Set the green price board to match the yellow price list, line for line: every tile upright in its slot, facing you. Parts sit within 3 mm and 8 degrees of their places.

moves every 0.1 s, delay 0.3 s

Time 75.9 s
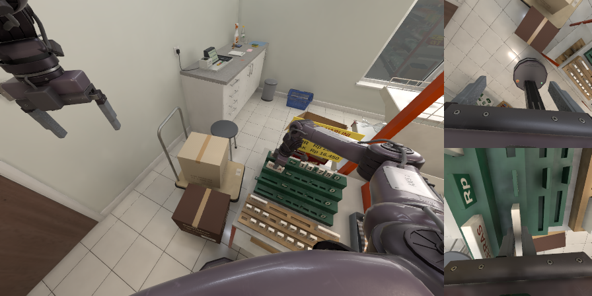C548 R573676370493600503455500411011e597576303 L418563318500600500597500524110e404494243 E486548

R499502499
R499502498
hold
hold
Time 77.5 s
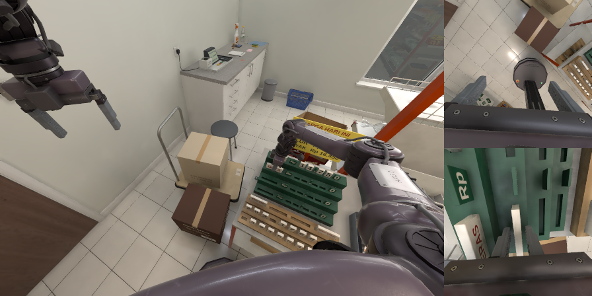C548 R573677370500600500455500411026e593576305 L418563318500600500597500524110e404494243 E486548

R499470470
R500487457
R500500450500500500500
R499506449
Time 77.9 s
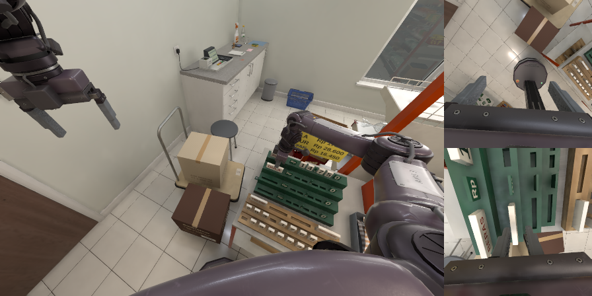C548 R572663363500600500455500411026e603570300 L418563318500600500597500524110e404494242 E486548

R498508450
R499508451
R499508450
R499509450
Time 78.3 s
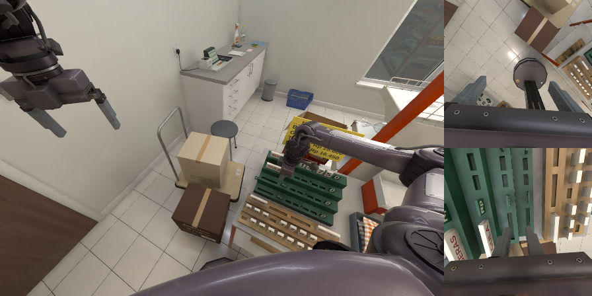C548 R572665342500600501455501411026e613567288 L418563318500600500597500524110e404494243 E486548

R499511450
R499513451
R499518454
R499525459
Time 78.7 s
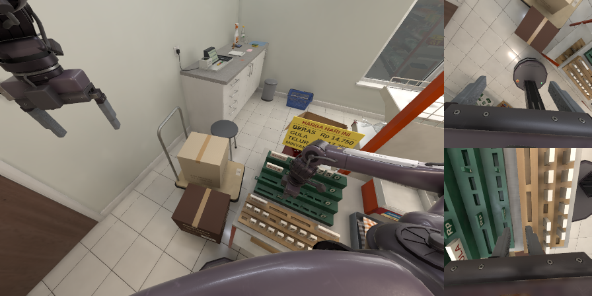C548 R572670321500600500454500411026e620563277 L418563318500600500597500524110e404494243 E486548

R499535471
R499542483
R499539492e491519514
R500533497
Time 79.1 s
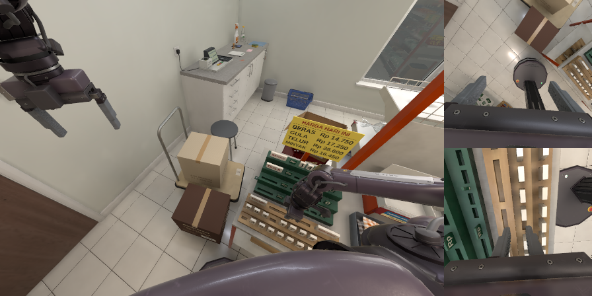C548 R572684303500600500455500411026e621563274 L418563319500600500597500524110e404494244 E486548

R500522500
R499513497
R499505498
hold
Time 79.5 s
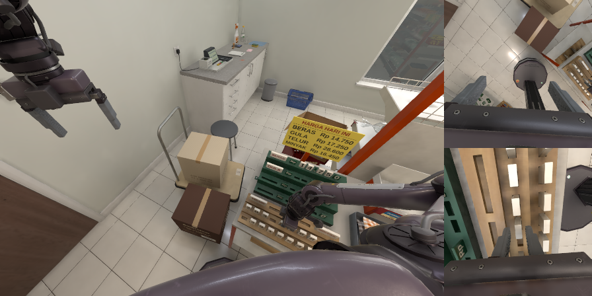C548 R572696302500600500455500411026e618571278 L418563319500600500597500524110e404494243 E486548

hold
hold
hold
hold
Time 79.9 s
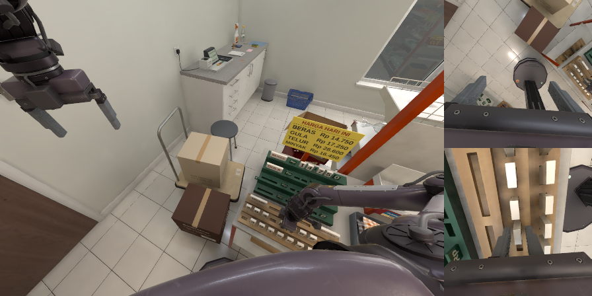C548 R572698302500600500455500411026e618572279 L418563319500600500597500524110e404494243 E486548

R499499500
R499500500
hold
hold
hold
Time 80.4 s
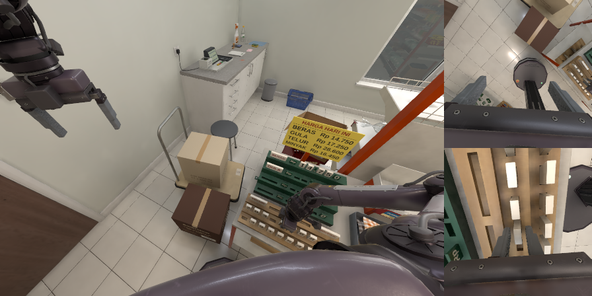C548 R572698302500600500455500411026e617572279 L418563319500600500597500524110e404494243 E486548

R499499499500500500474
hold
hold
hold
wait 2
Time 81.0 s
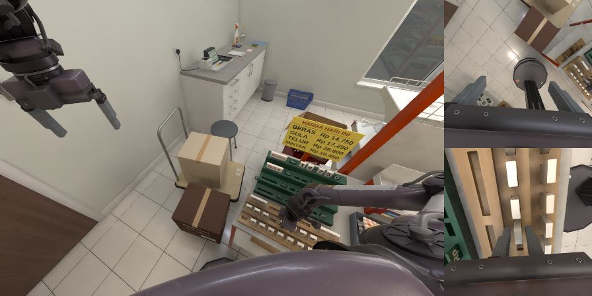C548 R572698302500600500455500411016e617572279 L418563319500600500597500524110e404494243 E486548

R500495499
R500486499
R502475503
R508465513
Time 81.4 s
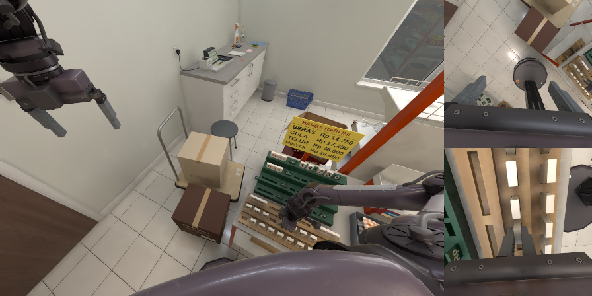C548 R572698302500600500455500411011e618572279 L418563319500600500597500524110e404494243 E486548

R514464526
R520472537
R524480543
R525483546
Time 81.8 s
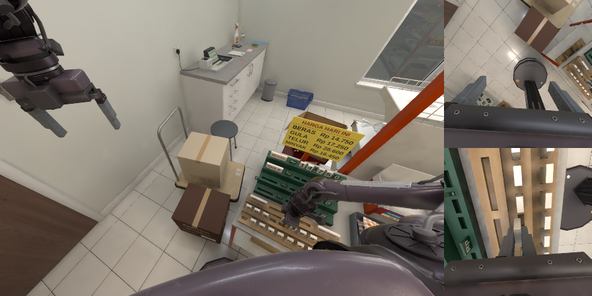C548 R575684309500600500455500411011e621564275 L418563319500600500597500524110e404494244 E486548

R525484546
R525483545
R525483544
R524485545
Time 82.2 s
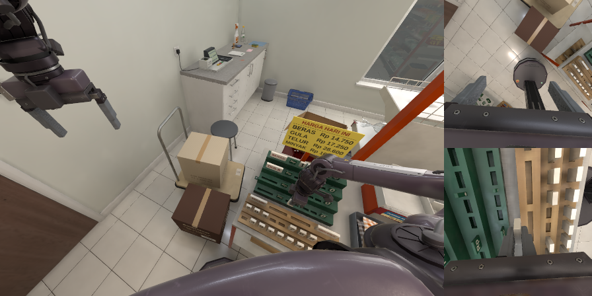C548 R585677326499600500455500411011e620564277 L418563319500600500597500524110e404494243 E486548

R523489542
R519496535e484506524
R513501525
R507505513
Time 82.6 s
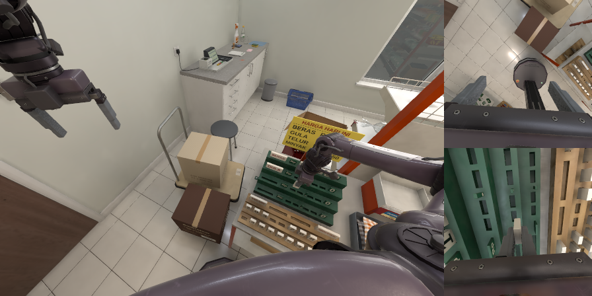C548 R597670348499600500455499411011e615567285 L418563318500600500597500524110e404494243 E486548

R502507502
hold
hold
hold
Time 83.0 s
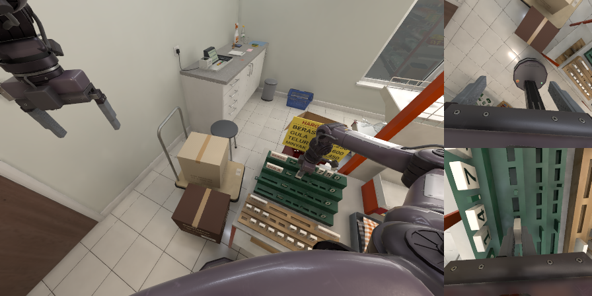C548 R601673355500600500455500411011e611569290 L418563318500600500597500524110e404494242 E486548

hold
R499500499
R499501499
R499502499
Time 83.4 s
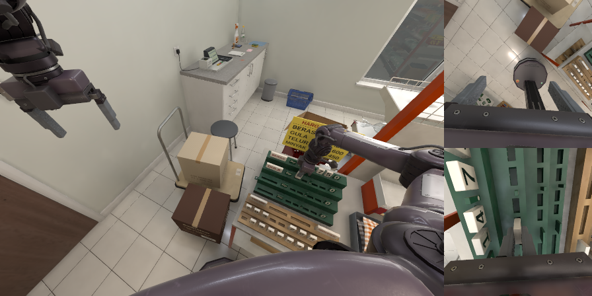C548 R601673356500600500455500411011e611569290 L418563318500600500597500524110e404494243 E486548

R499503499
R499504498
R499504498
R500505499
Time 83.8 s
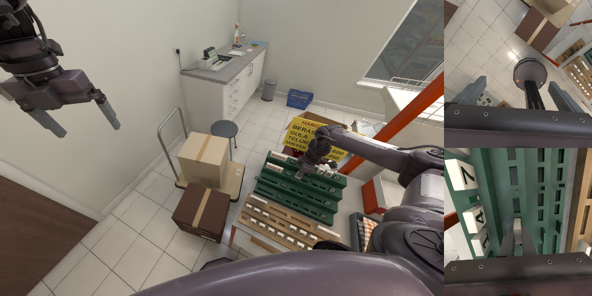C548 R601674356500600500455500411011e611569291 L418563318500600500597500524110e404494243 E486548

R499505499
R499504499
R500503499
hold
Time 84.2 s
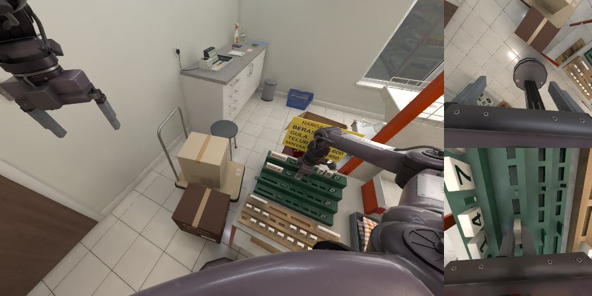C548 R601677356500600500455500411011e610571291 L418563318500600500597500524110e404494243 E486548

R499500499
hold
hold
R499499499500500500515
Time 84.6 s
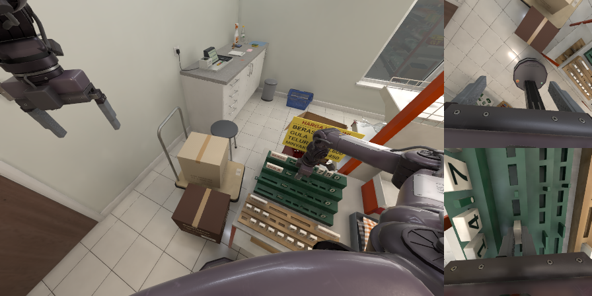C548 R601678356500600500455500411011e610571292 L418563318500600500597500524110e404494243 E486548

hold
hold
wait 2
R500499498
R500496498
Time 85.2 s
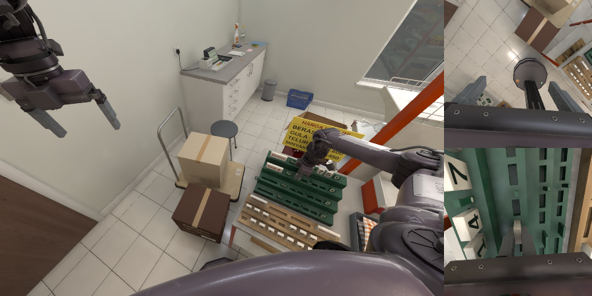C548 R601678356500600500455500411023e609571292 L418563318500600500597500524110e404494243 E486548

R499488498
R499477497
R498464492
R494461483
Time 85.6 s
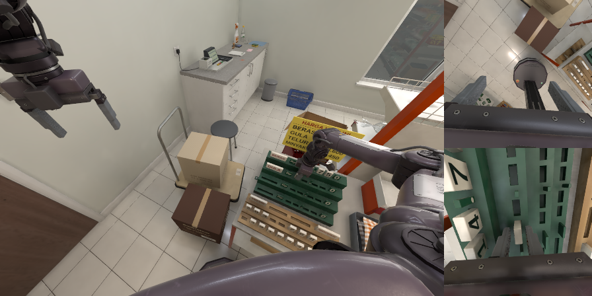C548 R601677355500600500455500411026e610570291 L418563318500600500597500524110e404494243 E486548

R489474467
R485491455
R484504451
R483511451
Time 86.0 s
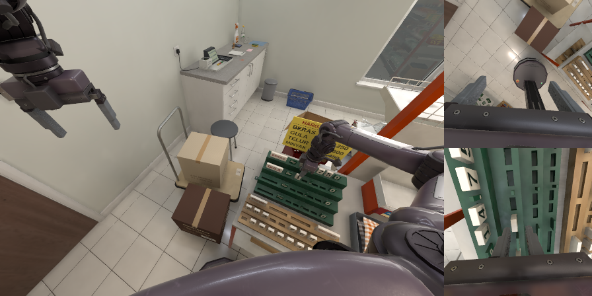C548 R598663348500600500455500411026e617563282 L418563318500600500597500524110e404494243 E486548

R483514452
R484515453
R484516453
R484518453
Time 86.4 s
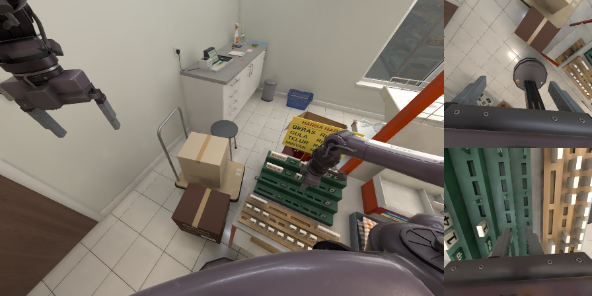C548 R592666330500600500455500411026e622558272 L418563319500600500597500524110e404494243 E486548

R485522455
R486528459
R489536468
R492540477
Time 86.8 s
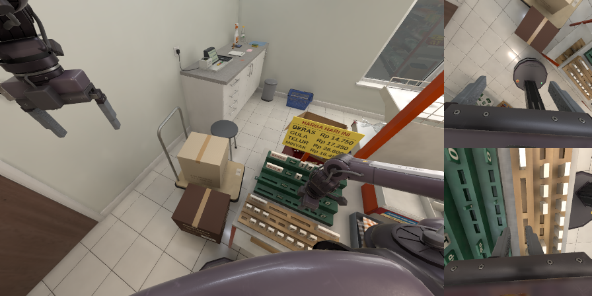C548 R586674310500600500454500411026e624556267 L418563319500600500597500524110e404494243 E486548

R496537488
R499530496
R500520499
R499511499
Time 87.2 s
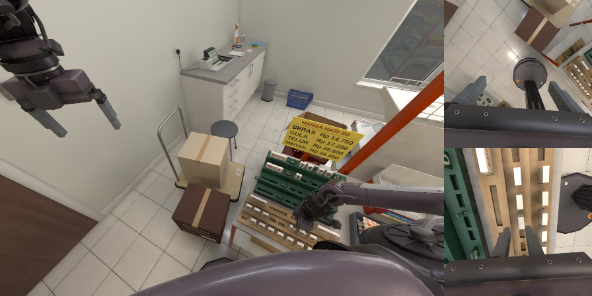C548 R582692297500600500454500411026e622563272 L418563319500600500597500524110e404494244 E486548

hold
R500500499
hold
hold
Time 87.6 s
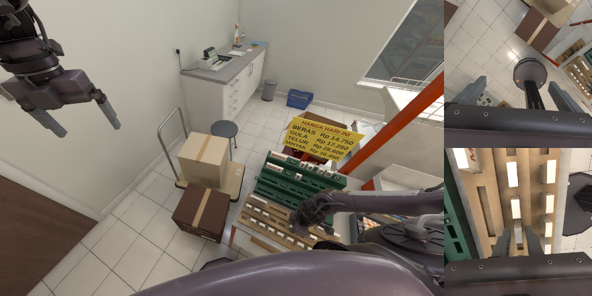C548 R581698297500600500455500411026e621567274 L418563319500600500597500524110e404494243 E486548

R499499499500500500474
hold
hold
hold
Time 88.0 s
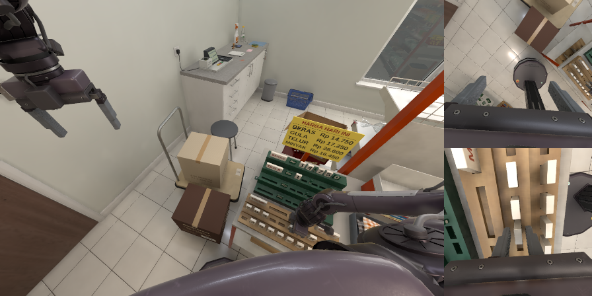C548 R582698297500600500455500411026e621567274 L418563319500600500597500524110e404494243 E486548

hold
hold
R500497499
R500489499
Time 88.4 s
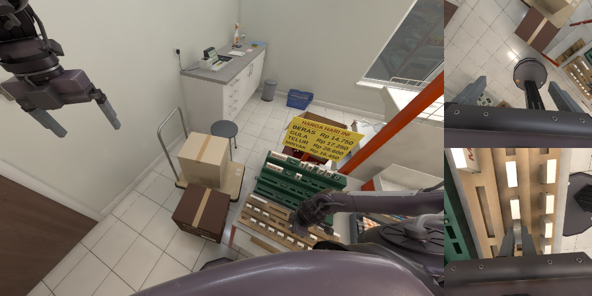C548 R582698297500600500455500411011e621567274 L418563319500600500597500524110e404494243 E486548

R500479501
R503466507
R508459515
R513463524
R516470532
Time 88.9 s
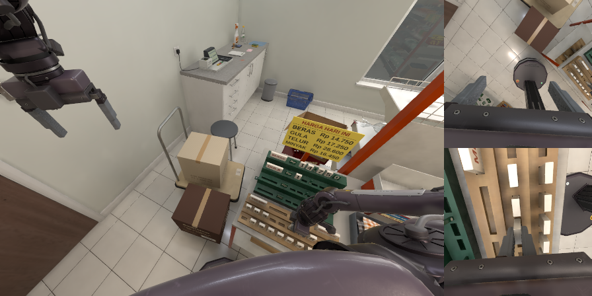C548 R582692298500600500455500411011e622562270 L418563319500600500597500524110e404494243 E486548

R519475537
R520478539
R520479539
R520479539
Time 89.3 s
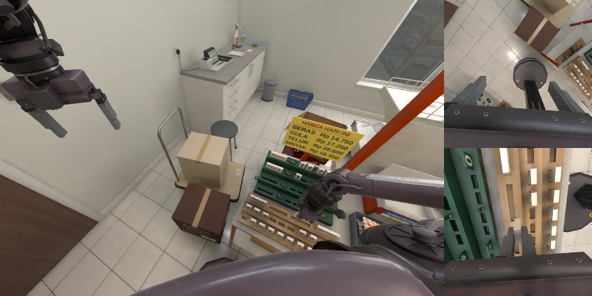C548 R588676310500600500455500411011e624556268 L418563319500600500597500524110e404494244 E486548

R520479539
R520479539
R520480539
R520486538e490508524
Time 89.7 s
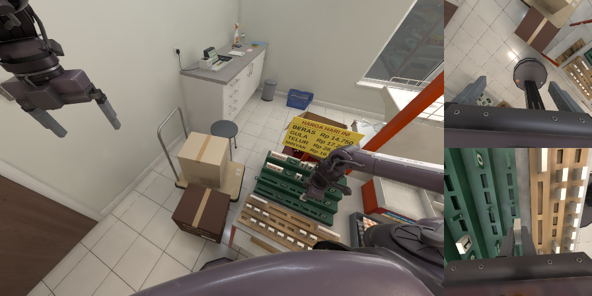C548 R597667328499600500455499411011e622558271 L418563319500600500597500524110e404494243 E486548

R519500536
R515512530501500499500
R507524514
R502527503
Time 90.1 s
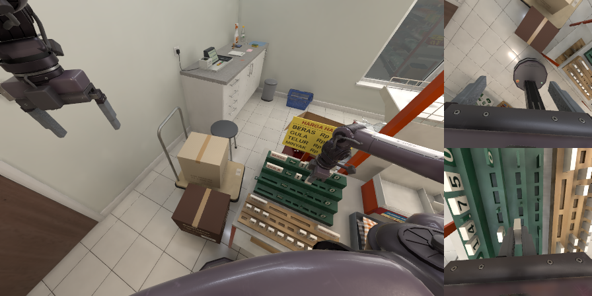C548 R606661345499600500454499411011e618562281 L418563319500600500597500524110e404494243 E486548

R500520497
R499510496
R499503498
hold
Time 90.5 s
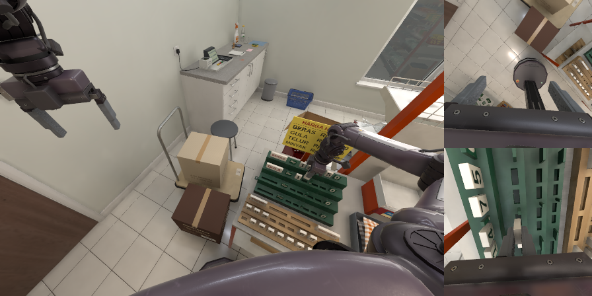C548 R610671351500600500455499411011e615567285 L418563318500600500597500524110e404494242 E486548

R499500499
hold
hold
hold
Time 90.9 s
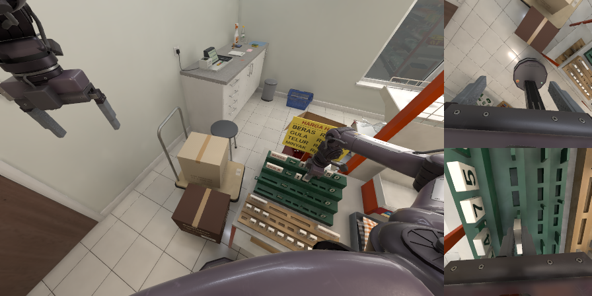C548 R610673351500600500454500411011e614567286 L418563318500600500597500524110e404494243 E486548

R500498497
hold
hold
hold
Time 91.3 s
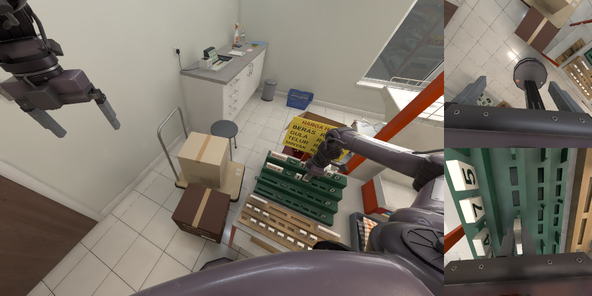C548 R610673351500600500455500411011e614567286 L418563318500600500597500524110e404494243 E486548

hold
R498500499
R498501499
R499503499
R499504499
R499504498
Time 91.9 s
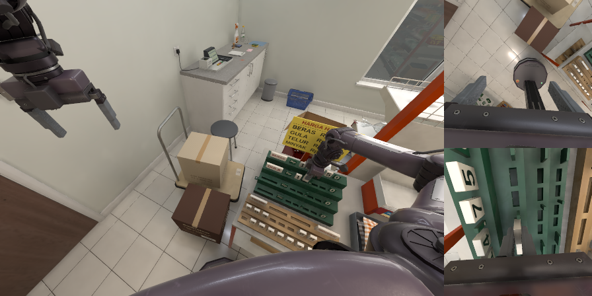C548 R609673351500600500455500411011e614567286 L418563318500600500597500524110e404494243 E486548

R499504498
R499504499
R499505499
R500504499
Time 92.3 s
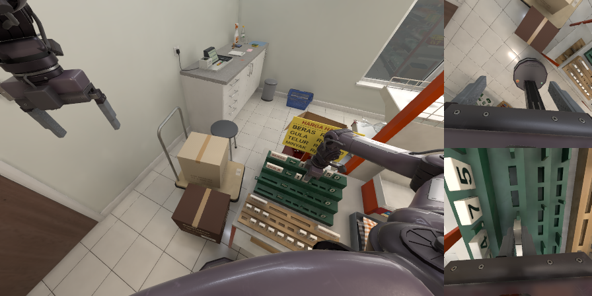C548 R609675351500600500455500411011e614568287 L418563318500600500597500524110e404494243 E486548

R499502498
hold
hold
R500499499500500500515
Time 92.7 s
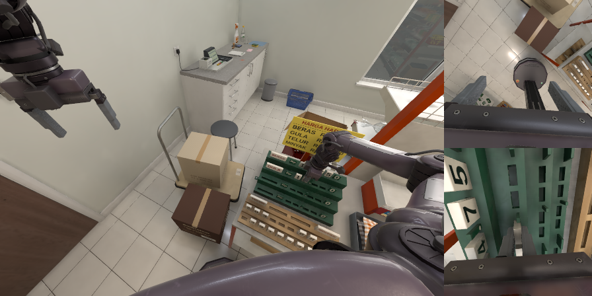C548 R609678351500600500455500411011e613569287 L418563318500600500597500524110e404494243 E486548

hold
R499499499
hold
hold
hold
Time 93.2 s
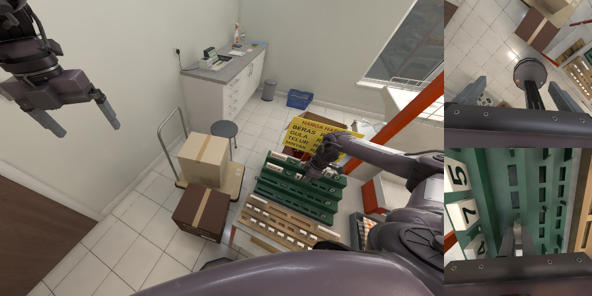C548 R609678351500600500455500411015e613569287 L418563318500600500597500524110e404494243 E486548

R499497498
R499489498
R499478498
R498465492
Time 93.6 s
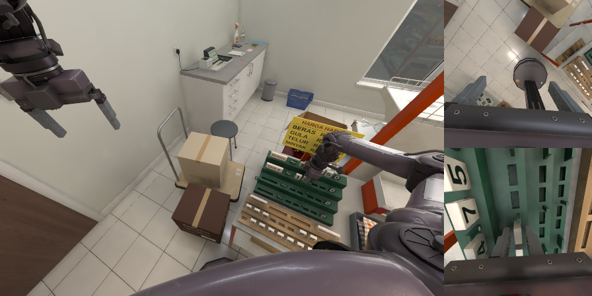C548 R609678351500600500455500411026e613569287 L418563318500600500597500524110e404494243 E486548

R497459482
R494471466
R491489452
R490503446
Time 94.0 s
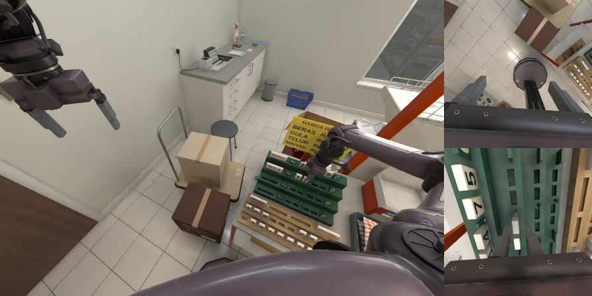C548 R609665347500600500455500411026e618563280 L418563318500600500597500524110e404494242 E486548

R489510447
R489514448
R489515448
R490515447
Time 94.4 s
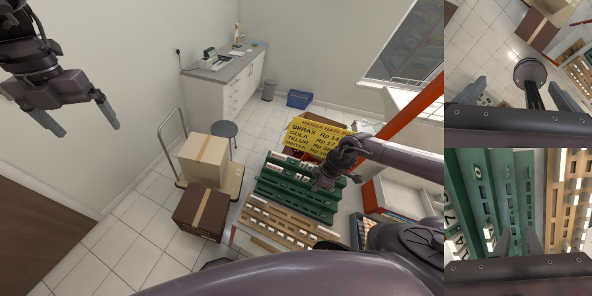C548 R605664326500600500454500411026e624555267 L418563319500600500597500524110e404494243 E486548

R490514447e503488480
R490514447
R489515449
R490519448
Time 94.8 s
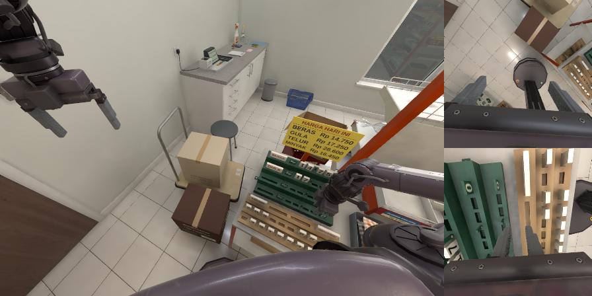C548 R601671303500600500454500411026e626548257 L418563319500600500597500524110e404494243 E486548

R491523453
R493533463
R495541475
R497541488
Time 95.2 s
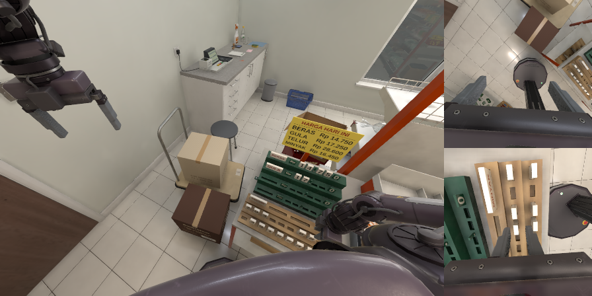C548 R597680282500600500454500411026e626546255 L418563319500600500597500524110e404494244 E486548

R499534496
R499523499
R499513498
R499505499
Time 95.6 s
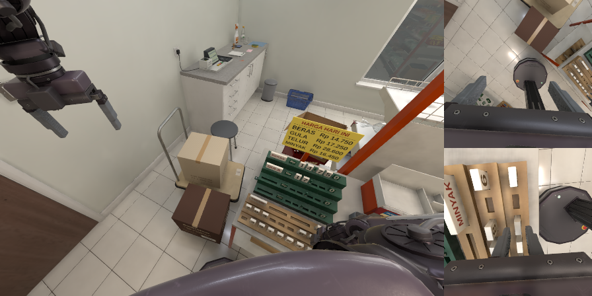C548 R595698276500600500455500411026e624558265 L418563319500600500597500524110e404494244 E486548

R500501499
hold
hold
hold
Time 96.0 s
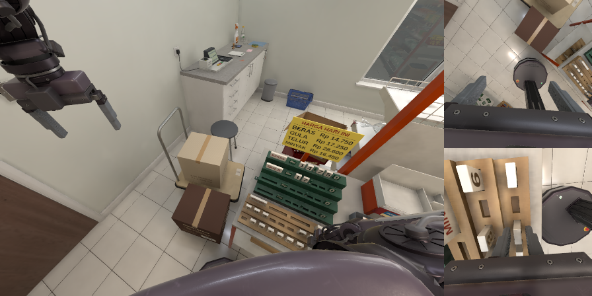C548 R595701276500600500455500411026e623561268 L418563319500600500597500524110e404494244 E486548

hold
R499499500
R499500500
hold
